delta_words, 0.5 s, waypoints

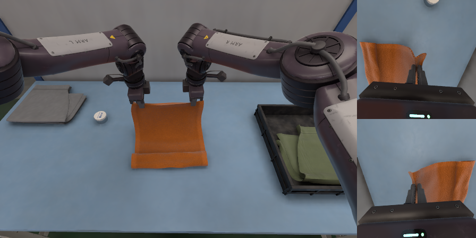R 60 493 518, 0 99 14, 5 14 -99, 5. L -148 496 508, 0 99 14, -4 -14 99, 5. Base. Head 0 49. Camera 646, 0 76 65, 100 0 0

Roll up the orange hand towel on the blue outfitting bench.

R right 2 up 34 near 50 tipnear 6 open 1 L right 2 up 35 near 48 tipnear 6 open 1 B500500500
